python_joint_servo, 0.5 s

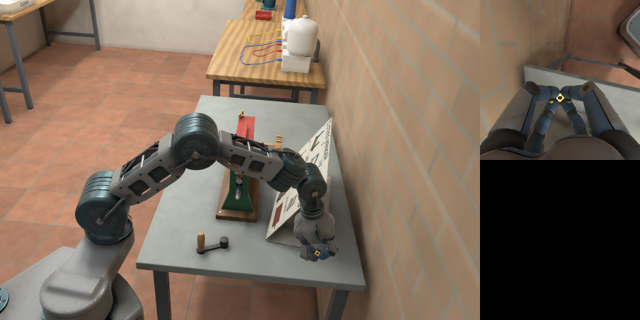R joints -26 74 44 77 -4 45 -130, 580 -317 877, 20 -15 -97, 10 99 -13, 12, tips 0 -15 156, 15 0 157, 0 16 157, -16 0 157. Torso joints 570. Base. Camera -206 -577 1693, 69 47 -55, 59 -80 5
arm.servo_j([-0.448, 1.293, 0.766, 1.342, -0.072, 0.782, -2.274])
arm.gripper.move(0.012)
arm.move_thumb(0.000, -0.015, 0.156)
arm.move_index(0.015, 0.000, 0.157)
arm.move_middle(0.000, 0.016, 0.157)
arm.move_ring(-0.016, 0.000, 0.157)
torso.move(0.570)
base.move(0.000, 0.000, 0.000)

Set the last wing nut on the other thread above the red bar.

arm.servo_j([-0.757, 1.643, 0.421, 1.781, -0.184, 0.529, -2.041])
arm.gripper.move(0.000)
arm.move_thumb(0.000, -0.002, 0.149)
arm.move_index(-0.006, 0.000, 0.144)
arm.move_middle(0.000, -0.005, 0.144)
arm.move_ring(0.005, 0.000, 0.144)
